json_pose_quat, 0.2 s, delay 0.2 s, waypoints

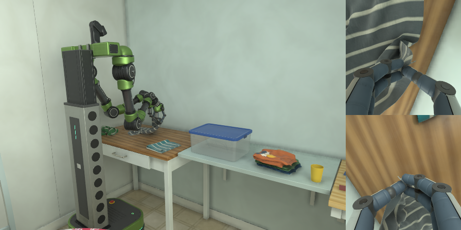R 541 -109 927, 13 -6 -99, -96 26 -14, 0, tips 0 -5 141, 12 6 144, -12 6 144. L 665 111 923, 12 -7 -99, 98 14 11, 0, tips 0 7 141, 12 -8 144, -12 -8 144. Base. Camera -984 -1546 1400, 74 64 -20, 65 -76 -2
{"right": {"position": [0.541, -0.109, 0.927], "rotation": [0.033, -0.605, 0.793, -0.064], "gripper": 0.000, "thumb": [0.000, -0.005, 0.141], "index": [0.012, 0.006, 0.144], "middle": [-0.012, 0.006, 0.144]}, "left": {"position": [0.665, 0.111, 0.923], "rotation": [0.069, 0.657, 0.750, 0.014], "gripper": 0.000, "thumb": [0.000, 0.007, 0.141], "index": [0.012, -0.008, 0.144], "middle": [-0.012, -0.008, 0.144]}, "base": [0.000, 0.000, 0.000]}

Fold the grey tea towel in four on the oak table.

{"right": {"position": [0.561, -0.132, 0.997], "rotation": [0.093, -0.589, 0.793, -0.120], "thumb": [0.000, 0.010, 0.133], "index": [0.012, -0.008, 0.137], "middle": [-0.012, -0.008, 0.137]}, "left": {"position": [0.658, 0.119, 1.003], "rotation": [0.139, 0.636, 0.757, 0.062], "thumb": [0.000, -0.008, 0.133], "index": [0.012, 0.006, 0.138], "middle": [-0.012, 0.007, 0.137]}, "base": [0.000, 0.000, -0.001]}
